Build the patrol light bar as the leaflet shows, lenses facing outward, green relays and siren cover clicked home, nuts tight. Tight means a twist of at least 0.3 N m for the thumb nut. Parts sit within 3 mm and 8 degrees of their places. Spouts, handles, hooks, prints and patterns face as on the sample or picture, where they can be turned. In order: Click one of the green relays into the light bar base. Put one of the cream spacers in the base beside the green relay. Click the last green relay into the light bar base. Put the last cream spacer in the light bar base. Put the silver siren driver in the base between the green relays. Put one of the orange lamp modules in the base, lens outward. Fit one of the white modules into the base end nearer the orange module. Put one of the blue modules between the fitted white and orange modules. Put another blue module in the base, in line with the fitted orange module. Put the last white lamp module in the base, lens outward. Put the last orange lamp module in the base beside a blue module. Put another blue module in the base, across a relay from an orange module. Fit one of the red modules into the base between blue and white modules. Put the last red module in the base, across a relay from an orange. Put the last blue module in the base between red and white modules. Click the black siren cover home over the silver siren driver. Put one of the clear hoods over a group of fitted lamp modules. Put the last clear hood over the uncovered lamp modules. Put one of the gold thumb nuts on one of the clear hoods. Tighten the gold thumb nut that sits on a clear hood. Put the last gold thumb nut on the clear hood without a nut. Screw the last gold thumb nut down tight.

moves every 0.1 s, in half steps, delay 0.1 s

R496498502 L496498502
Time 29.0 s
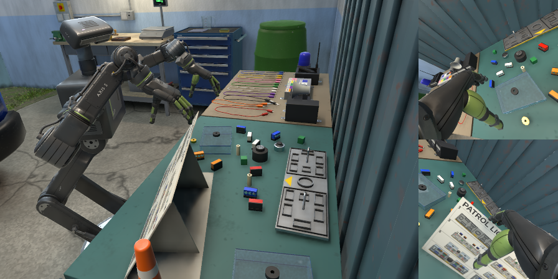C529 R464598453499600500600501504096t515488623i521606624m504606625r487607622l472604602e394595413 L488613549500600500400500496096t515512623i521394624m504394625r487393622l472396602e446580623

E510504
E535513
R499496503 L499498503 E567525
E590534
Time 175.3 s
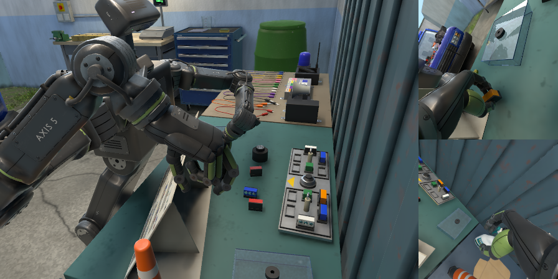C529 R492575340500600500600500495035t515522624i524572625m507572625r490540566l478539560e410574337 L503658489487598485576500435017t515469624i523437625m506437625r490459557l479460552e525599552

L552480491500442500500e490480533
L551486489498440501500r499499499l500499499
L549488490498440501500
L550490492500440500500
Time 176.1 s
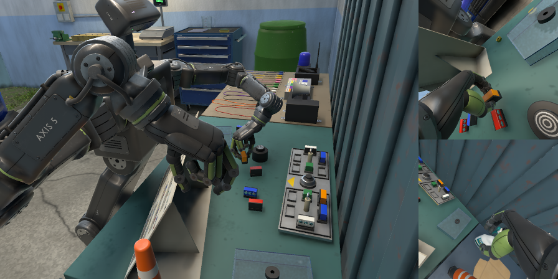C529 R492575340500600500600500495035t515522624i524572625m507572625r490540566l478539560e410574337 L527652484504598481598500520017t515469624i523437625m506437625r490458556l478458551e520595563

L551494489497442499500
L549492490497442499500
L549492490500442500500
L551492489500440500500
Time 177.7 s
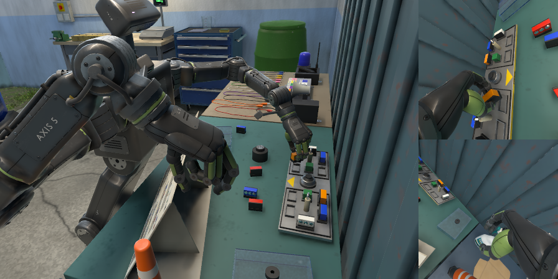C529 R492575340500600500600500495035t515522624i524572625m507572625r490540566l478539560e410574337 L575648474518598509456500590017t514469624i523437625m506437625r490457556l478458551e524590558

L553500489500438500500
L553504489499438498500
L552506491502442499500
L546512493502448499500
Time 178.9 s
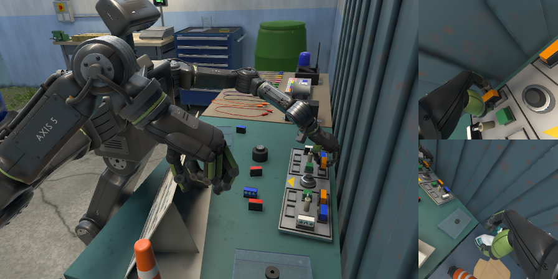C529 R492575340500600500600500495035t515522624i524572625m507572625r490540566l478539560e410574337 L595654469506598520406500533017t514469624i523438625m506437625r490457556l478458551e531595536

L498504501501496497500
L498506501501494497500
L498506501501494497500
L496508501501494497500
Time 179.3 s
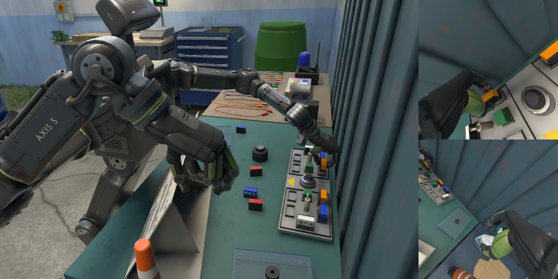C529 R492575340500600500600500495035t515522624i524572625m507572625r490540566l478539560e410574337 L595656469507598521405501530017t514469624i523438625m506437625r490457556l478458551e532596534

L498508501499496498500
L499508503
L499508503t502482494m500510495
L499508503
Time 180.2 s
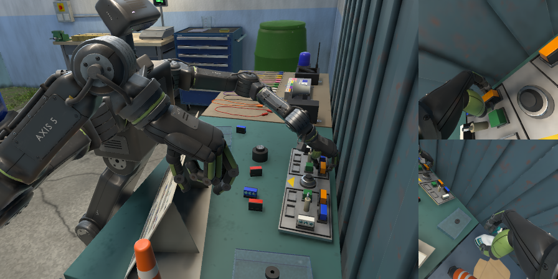C529 R492575340500600500600500495035t515522624i524572625m507572625r490540566l478539560e410574337 L595660469508598521404502528017t514469624i523438625m507437624r490457556l478458551e531598533

Lt501491498i500504499m499505498
L498500501t500499500i500500501m500501500
L496496501t500502500i500498500m500498500
L497492503t500503500i500496500m501496500
L499480503
L499468503t500502500m500498500
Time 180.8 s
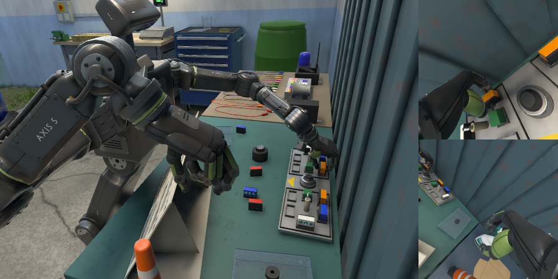C529 R493575340500600500600500495035t515522624i524572625m507572625r490540566l478539560e410574337 L595659469508598521404502528023t513472624i523435625m507434624r490457556l478458551e531597534

L499468503t501502500i500498500m499499500r500502503l500501503
L499476503m499499500r500503504
L499486503i500498500r500502507l501502506
Lt501501500l500500504
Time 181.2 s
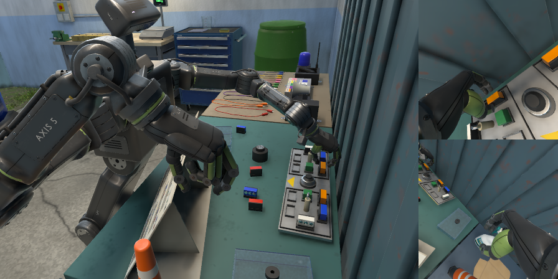C529 R492575340500600500600500495035t515522624i524572625m507572625r490540566l478539560e410574337 L595653469508598521404502528027t514474624i523432625m506432625r490459559l478460553e532595534

Lm500499501r500500503l500500503
Lr500500502l500500502
L497496503t500507500i500493500m500493500r500500502
L489486499t500516500i500485500m500485500r500500502
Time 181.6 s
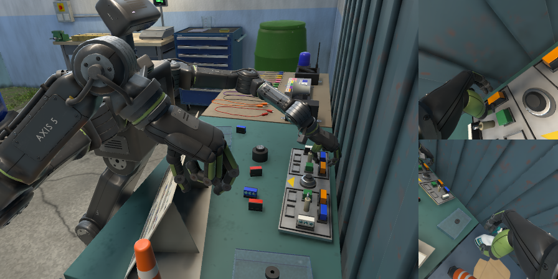C529 R492575340500600500600500495035t515522624i524572625m507572625r490540566l478539560e410574337 L595653469508598521404502528029t515475624i524431625m506431625r490460564l478460557e532595535

L478474497498500501500r500500502l501500501e502484506
L454470488496500501500e501482510
L430472479494502502500t500503500
L414480476493502504500l500501501
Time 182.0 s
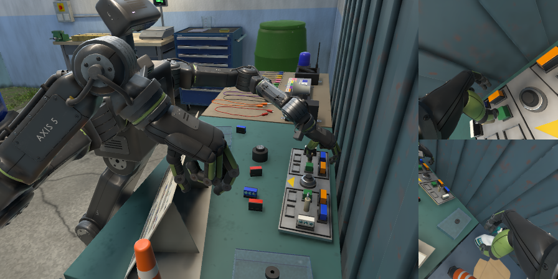C529 R492575340500600500600500495035t515522624i524572625m507572625r490540566l478539560e410574337 L588648466507598519404502528058t515490624i524417625m506417625r490460566l479460559e532592537

L409488473491500505500
L407496474493500504500
L407498474493502504500
L408498471490502503500e501508489
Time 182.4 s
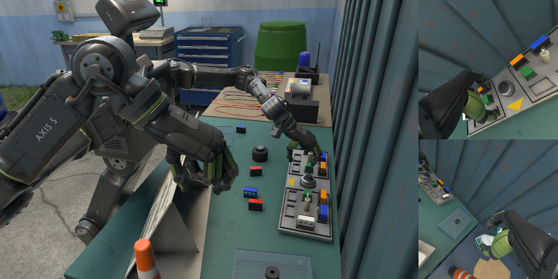C529 R492575340500600500600500495035t515522624i524572625m507572625r490540566l478539560e410574337 L567646460505599513404501529059t515490624i524417625m506416625r490460566l478461560e531594538

L407498472492502502500e503504484
L407500472493502504500
L408502471493502504500
L409504473493502504500
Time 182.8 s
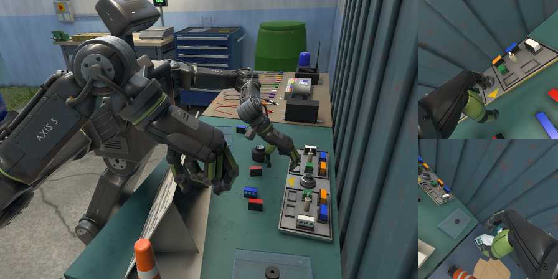C529 R492575340500600500600500495035t515522624i524572625m507572625r490540566l478539560e410574337 L547646453503600507405501530059t515490624i524417625m506416625r490460566l478461560e531597534

L412508474493502504500
L424516479493500504500
L439522482495500504500e498522469
L463524489
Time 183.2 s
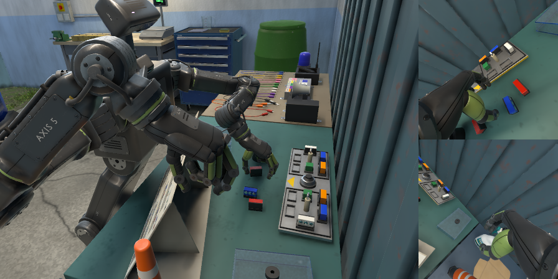C529 R492575340500600500600500495035t515522624i524572625m507572625r490540566l478539560e411574337 L529649447500600501405500531059t515490624i524417625m506416625r490460566l478461560e531603527

L482522497
L492514501498500501500
hold
hold
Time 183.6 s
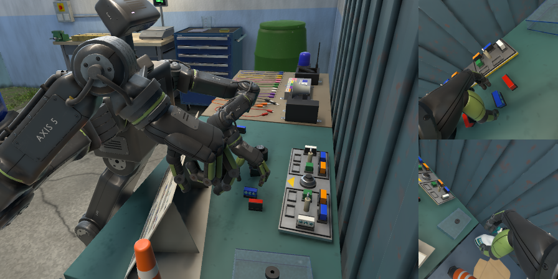C529 R492575340500600500600500495035t515522624i524572625m507572625r490540566l478539560e411574337 L525653445500600500405500531059t515490624i524417625m506416625r490460566l478461560e530605525

hold
L501506502500502500500
L500516500
L500528500500502500500
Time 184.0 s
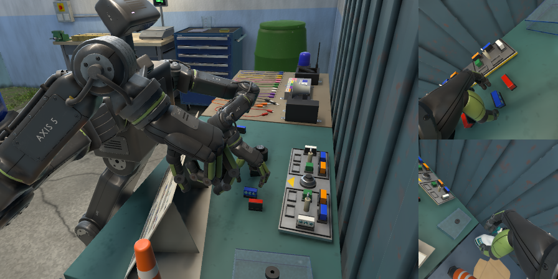C529 R492575340500600500600500495035t515522624i524572625m507572625r490540566l478539560e411574337 L525655445500600500405500532059t515490624i524417625m506416625r490460566l478461560e530606526

L500534500
L501530502499502498500
L499526503
L499518503
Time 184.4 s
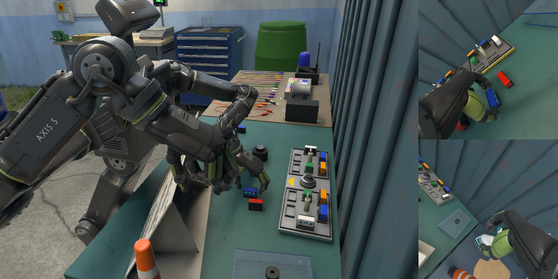C529 R492575340500600500600500495035t515522624i524572625m507572625r490540566l478539560e411574337 L526662445500600500406500533059t515490624i524417625m506416625r490460566l478461560e529609526

L499512503
hold
hold
hold
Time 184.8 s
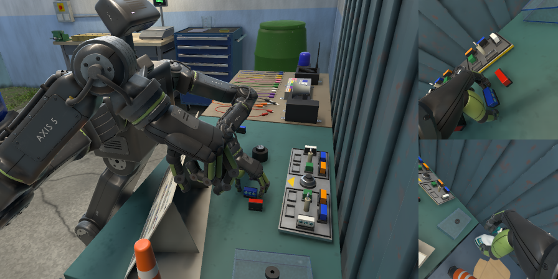C529 R492575340500600500600500495035t515522624i524572625m507572625r490540566l478539560e411574337 L525664445500600500406500533059t515490624i524417625m506416625r490460566l478461560e528610526

Lt500487500i500512500m500512500
hold
Lt500498500i500501500m500501500
Lt501495499i500501500m500501499r500500499l501500499
Lt501486498i499505499m500505498r500500497l501499498
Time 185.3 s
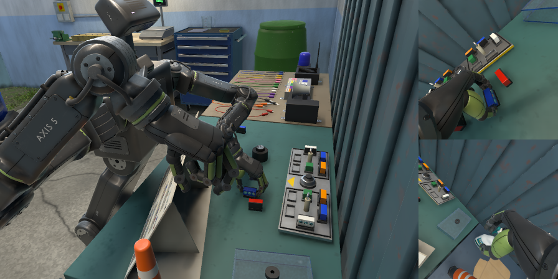C529 R492575340500600500600500495035t515522624i524572625m507572625r490540566l478539560e411574337 L525664445500600500406500533045t514483624i524423625m506423626r490460566l478461560e528610526

Lt502478495i499512498m499511497l501500497
Lr500500497l501500497
Lt502480495i499512498m500511497r500500497l501500498
Lr500500497l501500498
Lr500500497l500500498
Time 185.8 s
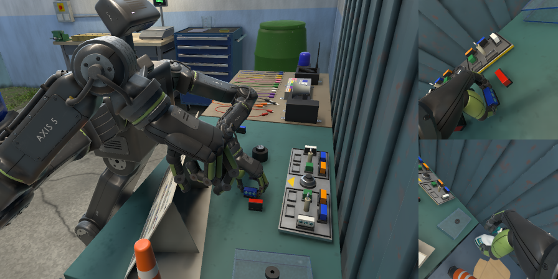C529 R492575340500600500600500495035t515522624i524572625m507572625r490540566l478539560e411574337 L526664445500600500406500533039t515479624i524425625m507425625r490460561l479461555e528610526

Ll500500498
Lt501480495r500499497l500500498
hold
L503496501500506500500r500499498l500499498
L510492499500514500500e508478510
L520486498500526500500i499511498r500499498
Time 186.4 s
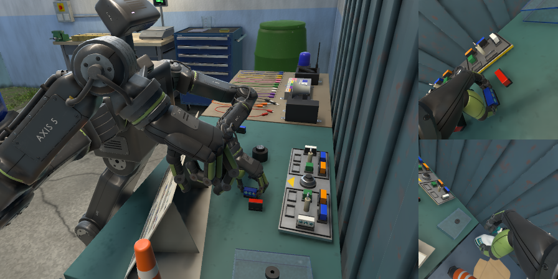C529 R492575340500600500600500495035t515522624i524572625m507572625r490540566l478539560e411574337 L526664445500600500407500536039t515479624i524425625m507425625r490459558l479460552e529608527

L530482494500540500500
L535478493498550501500l500499499
L539474491498554501500r499499499
L541476491500556500500
